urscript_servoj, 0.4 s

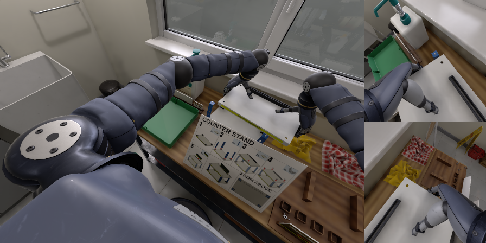R joints 75 12 -73 56 54 -98 139, 680 -113 253, 19 36 -91, -6 -92 -38, 96, tips 15 -12 123, 21 106 124, 4 107 125, -13 107 122, -28 104 102. L joints 81 12 -84 48 65 -86 122, 707 126 252, 9 -41 -91, -16 -91 39, 96, tips 15 12 123, 21 -110 123, 4 -106 126, -13 -107 122, -28 -106 101. Torso joints 799. Base. Head 37 54. Camera 111 44 740, 47 35 -81, 60 -80 0
servoj([1.3110, 0.2145, -1.2785, 0.9836, 0.9443, -1.7047, 2.4186]) # right
rq_move(0) # right
set_thumb([0.015, -0.012, 0.123]) # right
set_index([0.021, 0.106, 0.124]) # right
set_middle([0.004, 0.107, 0.125]) # right
set_ring([-0.013, 0.107, 0.122]) # right
set_little([-0.028, 0.104, 0.102]) # right
servoj([1.4123, 0.2176, -1.4748, 0.8430, 1.1310, -1.5033, 2.1208]) # left
rq_move(0) # left
set_thumb([0.015, 0.012, 0.123]) # left
set_index([0.021, -0.110, 0.123]) # left
set_middle([0.004, -0.106, 0.126]) # left
set_ring([-0.013, -0.107, 0.122]) # left
set_little([-0.028, -0.106, 0.101]) # left
set_torso([0.799])
set_base([0.000, 0.000, 0.0000])
set_head([0.6467, 0.9409])

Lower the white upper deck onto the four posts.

servoj([1.3062, 0.1712, -1.2805, 0.9447, 0.9375, -1.6778, 2.4216]) # right
rq_move(18) # right
set_index([0.020, 0.088, 0.128]) # right
set_little([-0.029, 0.104, 0.102]) # right
servoj([1.3993, 0.2084, -1.4700, 0.8373, 1.1280, -1.4699, 2.1167]) # left
rq_move(15) # left
set_index([0.021, -0.091, 0.128]) # left
set_middle([0.005, -0.099, 0.126]) # left
set_ring([-0.012, -0.096, 0.124]) # left
set_little([-0.030, -0.108, 0.099]) # left
set_base([0.000, 0.000, -0.0004])
set_head([0.6455, 0.9408])
